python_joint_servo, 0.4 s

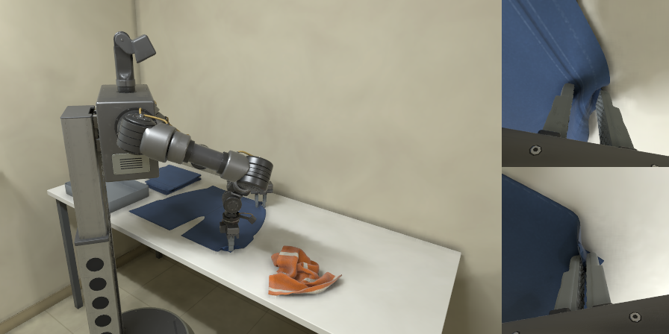R joints 73 19 -119 102 -59 -23 -2, 398 -154 15, 0 0 -100, -12 -99 0, 5. L joints 43 -10 -5 39 30 -82 64, 644 170 15, 1 0 -100, 99 -13 1, 26. Torso joints 853. Base. Camera 49 -1354 850, 31 88 -36, 95 -32 4
right.servo_j([1.271, 0.333, -2.075, 1.786, -1.028, -0.399, -0.033])
right.gripper.move(0.005)
left.servo_j([0.759, -0.176, -0.089, 0.685, 0.516, -1.434, 1.113])
left.gripper.move(0.026)
torso.move(0.853)
base.move(0.000, 0.000, 0.000)

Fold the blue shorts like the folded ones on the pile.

right.servo_j([1.268, 0.332, -2.076, 1.780, -1.025, -0.398, -0.037])
right.gripper.move(0.007)
left.servo_j([0.746, -0.173, -0.093, 0.696, 0.523, -1.447, 1.108])
left.gripper.move(0.017)
